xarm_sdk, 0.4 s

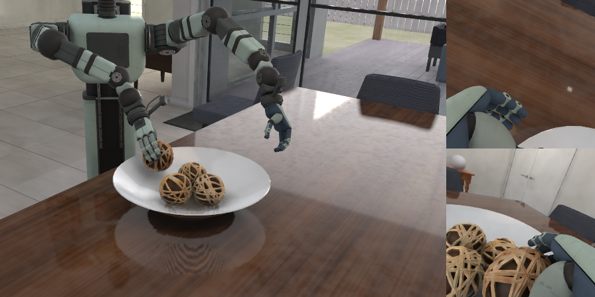R 628 139 122, 29 50 -82, 96 -22 20, 81, tips -4 -7 101, 18 104 95, 3 94 101, -13 91 99. L 686 453 170, 68 -50 -54, -5 -76 64, 43, tips 13 -12 104, 17 -66 105, 3 -68 105, -11 -69 102. Camera 1929 -2 669, -90 22 -37, 22 97 5
right.set_servo_cartesian([628.2, 139.1, 121.8, 166.2, -32.6, 84.8])
right.set_gripper_position(850)
right.move_thumb(-4.0, -6.5, 101.4)
right.move_index(17.9, 104.0, 94.7)
right.move_middle(2.9, 93.6, 100.6)
right.move_ring(-13.3, 91.2, 99.2)
left.set_servo_cartesian([685.9, 453.4, 170.4, 130.1, -32.8, 28.9])
left.set_gripper_position(451)
left.move_thumb(12.6, -11.6, 104.3)
left.move_index(17.3, -66.3, 105.1)
left.move_middle(3.4, -67.6, 105.0)
left.move_ring(-10.7, -68.9, 102.0)

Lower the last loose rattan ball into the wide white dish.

right.set_servo_cartesian([638.1, 135.3, 92.4, 165.7, -33.1, 81.8])
right.set_gripper_position(816)
right.move_thumb(-4.2, 0.1, 103.0)
right.move_middle(3.3, 89.6, 101.1)
right.move_ring(-12.7, 87.5, 100.0)
left.set_servo_cartesian([685.7, 453.2, 170.7, 130.1, -32.9, 28.9])
left.set_gripper_position(480)
left.move_thumb(12.4, -9.7, 104.3)
left.move_index(17.3, -68.0, 105.1)
left.move_middle(3.5, -68.4, 105.0)
left.move_ring(-10.7, -68.7, 102.0)
